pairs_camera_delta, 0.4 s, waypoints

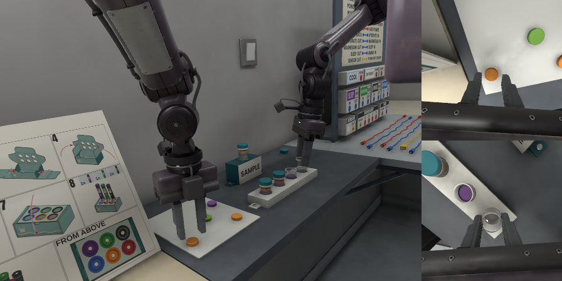R 261 55 836, -9 97 22, -6 -23 97, 29. L -37 168 557, 9 97 23, 90 -18 40, 31. Base. Camera 324, -9 -97 -23

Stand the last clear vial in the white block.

R: position x=+1 y=+10 z=+2 rotation rx=-0.2 ry=+0.1 rz=+0.1 grip=-4 | L: position x=+0 y=+0 z=+0 rotation rx=+0.3 ry=-0.1 rz=+0.2 | base forward=+0 left=+0 turn_left=+0.0
